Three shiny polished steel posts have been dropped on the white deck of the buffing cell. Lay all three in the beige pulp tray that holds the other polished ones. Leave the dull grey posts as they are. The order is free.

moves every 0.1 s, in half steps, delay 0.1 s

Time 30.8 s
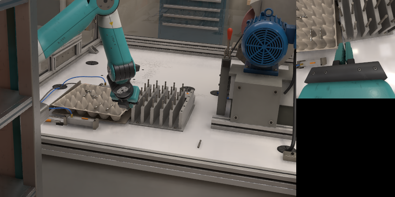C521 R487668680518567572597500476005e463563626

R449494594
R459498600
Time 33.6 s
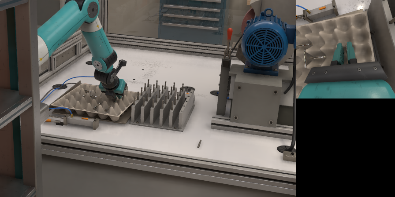C521 R477679729522567571595500470012e448580660

R489418464500498500540
R485414448500500500540
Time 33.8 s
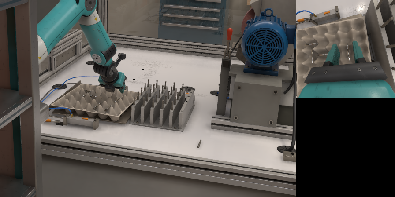C521 R475669725522567571596500470056e445569654

R483426442500502500538
R486448452
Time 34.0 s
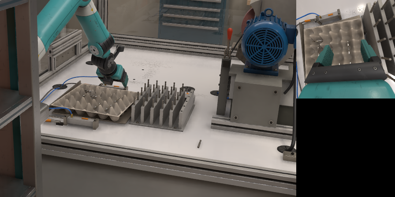C521 R474662721522567571595500470088e444565651

R490472472
R497490488
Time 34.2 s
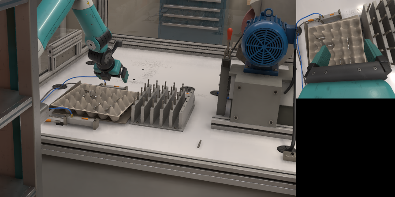C521 R472658716523567571595500470094e441559646

hold
hold
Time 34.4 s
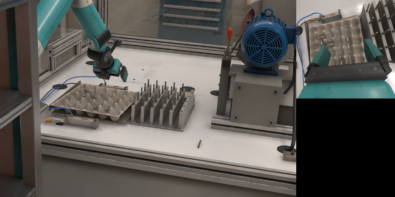C521 R472657715522567571595500470094e441557644

hold
hold
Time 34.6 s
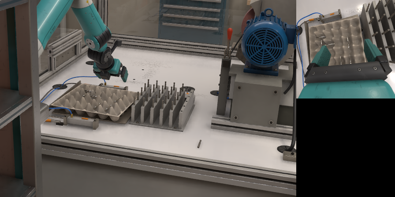C521 R472657715522567571595500470094e441557644

hold
hold
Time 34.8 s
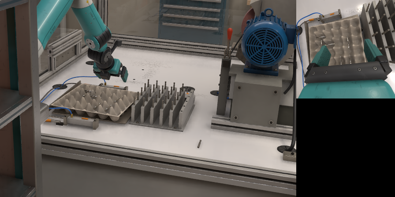C521 R472657715522567571595500470094e441557644

hold
hold
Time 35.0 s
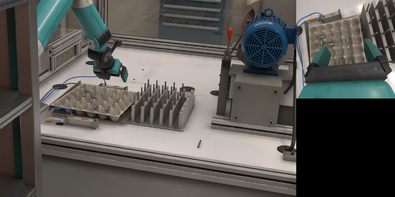C521 R472657715522567571595500470094e441557644

hold
hold
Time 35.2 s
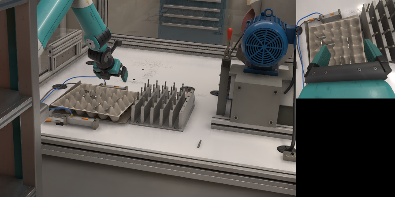C521 R472657715522567571595500470094e441557644

done
